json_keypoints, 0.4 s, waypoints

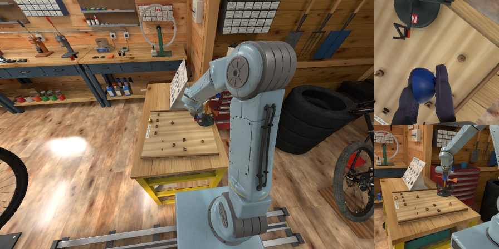R 533 41 208, 31 -31 -90, -71 -71 -1, 18. Base. Camera 18 175 709, 67 -8 -74, -11 -99 0
{"arm": {"points": [496.0, 77.2, 315.7, 546.8, 54.1, 207.8, 519.8, 27.1, 207.6]}, "base": [0.0, 0.0, 0.000]}

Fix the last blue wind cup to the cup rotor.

{"arm": {"points": [550.7, 37.6, 369.1, 598.1, 15.8, 260.6, 585.8, -0.5, 260.4]}, "base": [0.0, -0.2, 0.000]}
